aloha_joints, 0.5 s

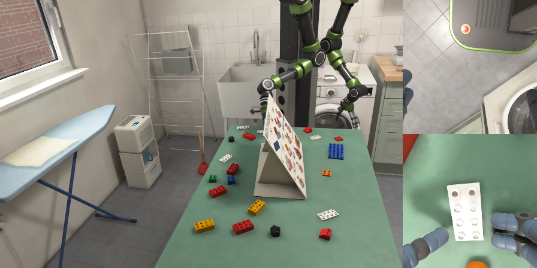R joints 89 -29 110 41 -58 111, 153 -451 886, 6 -4 -100, -81 58 -7, 42, tips 0 -30 129, 12 29 131, -12 29 131. L joints 0 -29 79 0 -87 0, 104 220 721, 4 -1 -100, -100 0 -4, 126, tips 0 75 145, 12 -74 147, -12 -74 147. Torso joints 802. Base. Camera 1329 -1341 1627, -82 36 -44, 44 89 -11
[0.000, -0.508, 1.371, 0.001, -1.523, -0.007, 1.00, 0.000, 0.075, 0.145, 0.012, -0.074, 0.147, -0.012, -0.074, 0.147, 1.557, -0.512, 1.912, 0.719, -1.012, 1.938, 0.33, 0.000, -0.030, 0.129, 0.012, 0.029, 0.131, -0.012, 0.029, 0.131, 0.802, 0.000, 0.000, 0.000]

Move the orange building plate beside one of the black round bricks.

[0.001, -0.507, 1.371, 0.001, -1.523, -0.007, 1.00, 0.000, 0.075, 0.145, 0.012, -0.074, 0.147, -0.012, -0.074, 0.147, 1.527, -0.572, 2.138, 0.699, -1.216, 1.928, 0.33, 0.000, -0.030, 0.129, 0.012, 0.029, 0.130, -0.012, 0.029, 0.131, 0.802, 0.000, 0.000, 0.000]
